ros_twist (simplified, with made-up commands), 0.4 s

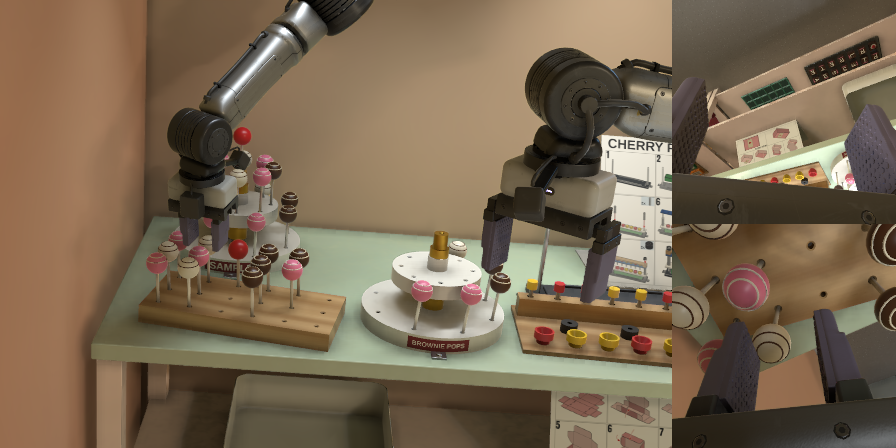R 328 -562 145, -16 -5 -99, -31 95 1, 39. L 561 100 366, 0 0 -100, 0 -100 0, 94. Base. Camera 1417 456 724, -77 -54 -34, -60 80 8

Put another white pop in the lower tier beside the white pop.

right_twist: {linear: {x: 0.034, y: -0.019, z: -0.011}, angular: {x: 0.00, y: 0.00, z: 0.02}}
right_gripper: {position: 0.039}
left_twist: {linear: {x: 0.000, y: 0.000, z: 0.000}, angular: {x: 0.00, y: 0.00, z: 0.00}}
left_gripper: {position: 0.094}
cmd_vel: {linear: {x: 0.000, y: 0.000}, angular: {z: 0.000}}
